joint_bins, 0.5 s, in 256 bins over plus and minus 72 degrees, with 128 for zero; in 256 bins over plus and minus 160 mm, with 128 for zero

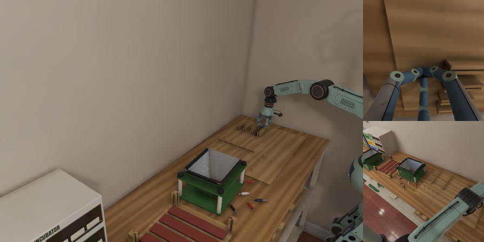R joints 19 72 39 7 63 -83, 665 -205 845, 5 7 -100, 47 88 8, 6, tips 0 -9 146, 8 3 144, -13 9 148. Torso joints 311. Base. Camera 66 1569 1739, 53 -73 -44, -80 -60 2

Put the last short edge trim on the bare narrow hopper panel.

130 133 118 124 132 128 0 128 128 128 129 129 128 127 127 128 128 128 128 128
